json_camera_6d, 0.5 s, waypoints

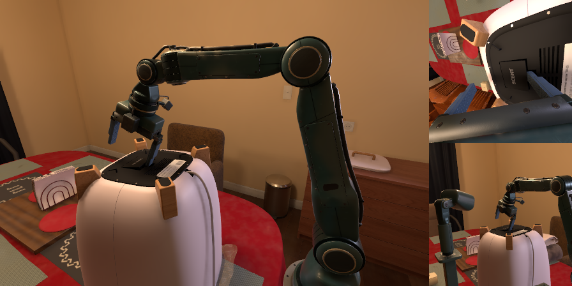R -225 19 565, -39 81 43, 87 48 -11, 110. Camera 1408, 0 -94 -34
{"arm": {"position": [-0.225, 0.019, 0.565], "rotation": [0.296, -0.330, 0.896, 0.870, 0.481, -0.110], "gripper": 0.110}}

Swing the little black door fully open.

{"arm": {"position": [-0.245, -0.010, 0.560], "rotation": [0.295, -0.326, 0.898, 0.844, 0.529, -0.085], "gripper": 0.110}}
